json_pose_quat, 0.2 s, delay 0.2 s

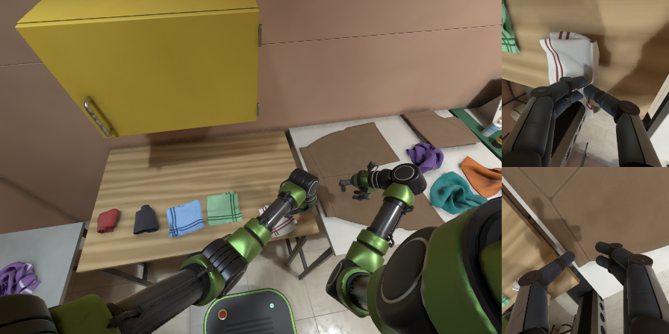R 451 -459 909, 21 -1 -98, -54 -84 -11, 30, tips 0 -24 145, 12 23 147, -12 23 147. L 428 -222 840, 0 33 -94, 0 -94 -33, 0, tips 0 6 143, 12 -7 145, -12 -9 146. Base. Head -9 54. Camera 105 -14 1654, 57 -9 -82, -15 -99 0
{"right": {"position": [0.451, -0.459, 0.909], "rotation": [0.027, -0.953, 0.284, -0.103], "gripper": 0.030, "thumb": [0.000, -0.024, 0.145], "index": [0.012, 0.023, 0.147], "middle": [-0.012, 0.023, 0.147]}, "left": {"position": [0.428, -0.222, 0.840], "rotation": [0.166, -0.986, 0.000, 0.001], "gripper": 0.000, "thumb": [0.000, 0.006, 0.143], "index": [0.012, -0.007, 0.145], "middle": [-0.012, -0.009, 0.146]}, "base": [0.000, 0.000, 0.000], "head": [-0.152, 0.951]}

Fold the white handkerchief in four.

{"right": {"thumb": [0.000, -0.024, 0.146]}, "left": {"position": [0.428, -0.241, 0.820], "rotation": [0.198, -0.980, 0.002, -0.002], "thumb": [0.000, -0.001, 0.140], "index": [0.012, -0.002, 0.142], "middle": [-0.012, -0.002, 0.143]}, "head": [-0.152, 0.949]}
